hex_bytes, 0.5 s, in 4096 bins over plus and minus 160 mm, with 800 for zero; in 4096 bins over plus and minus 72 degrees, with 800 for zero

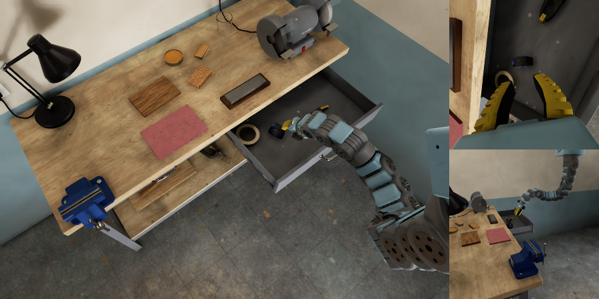R 251 1052 643, -17 87 46, 87 35 -35, 39. Base. Camera 1222, -2 88 47, 100 2 0

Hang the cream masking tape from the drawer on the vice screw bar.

60F3B39F467186D6FB95E800800800
